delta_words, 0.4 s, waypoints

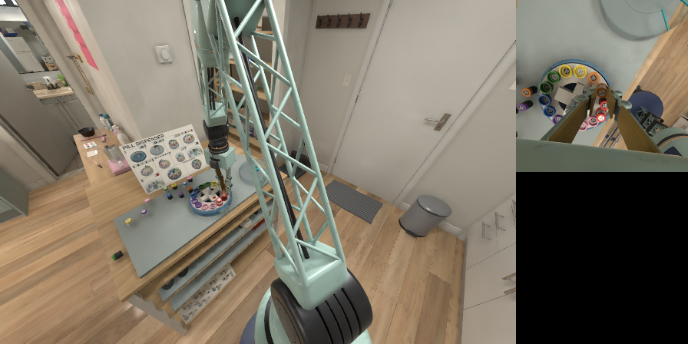R -174 648 659, 0 100 0, 91 0 -41, 25. Base. Camera 746, 0 64 77, 100 0 0

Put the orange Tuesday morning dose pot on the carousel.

R down 7 tipaway 0 open 11 B500500500
